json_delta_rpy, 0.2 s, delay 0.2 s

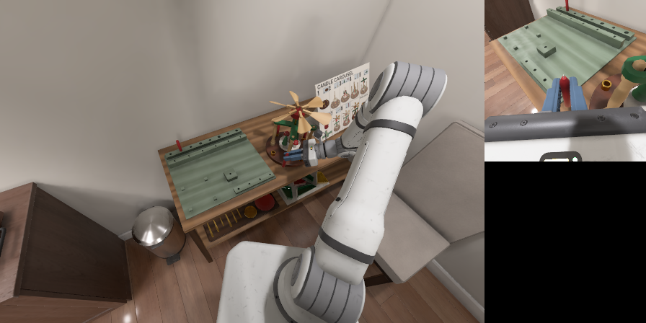R 543 30 130, 6 88 -46, 100 -8 -3, 13. Camera -3 159 776, 61 7 -79, 12 -99 0

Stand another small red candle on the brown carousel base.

{"arm": {"position": {"x": 24.7, "y": -26.5, "z": -1.1}, "rotation": {"roll": -0.6, "pitch": -0.4, "yaw": 0.3}, "grip": 0.08}}
